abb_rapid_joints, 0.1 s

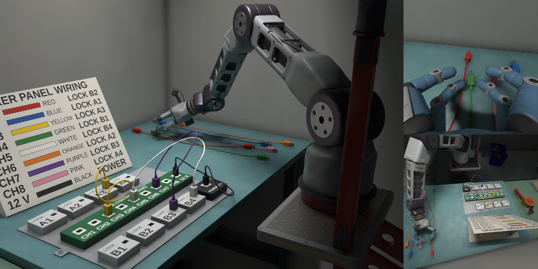R joints 34 61 81 107 39 -48, 1046 -328 33, 85 15 -50, 17 -98 1, 46, tips 18 -30 130, 18 32 130, -18 20 146, -18 -20 147. Torso joints 391. Base. Camera 50 986 533, 50 -81 -31, -85 -53 1
MoveAbsJ [33.9,61.1,80.8,107.4,38.7,-48.0], vmax, fine, tool0;
g_MoveTo 46.2;
Set_thumb [18.4,-30.4,130.0];
Set_index [18.4,31.8,130.3];
Set_middle [-18.4,19.6,146.5];
Set_ring [-18.4,-19.7,146.6];
Set_torso [391.4];
Set_base [0.0,0.0,0.0];

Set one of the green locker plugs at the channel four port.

MoveAbsJ [33.1,63.3,78.4,108.2,38.2,-48.1], vmax, fine, tool0;
Set_thumb [18.4,-29.7,129.7];
Set_index [18.4,31.7,129.9];
Set_middle [-18.4,19.9,145.9];
Set_ring [-18.4,-20.0,146.0];
